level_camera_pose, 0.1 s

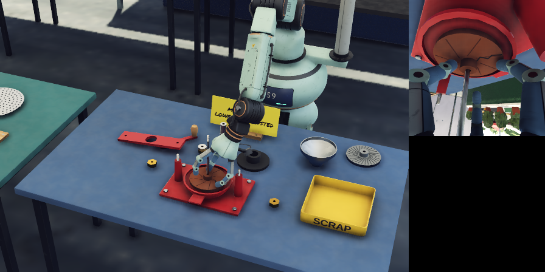R 13 1188 1500, -48 86 -14, -9 -21 -97, 74, tips 0 -45 146, 39 22 146, -39 22 147. Base. Camera 2047, 0 57 82, 100 0 0
R503797625452586486491479403074t500500500i500500500m500500500 B500500500

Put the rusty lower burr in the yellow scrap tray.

R503797625452586486491479403073t500502500i498499500m502499500
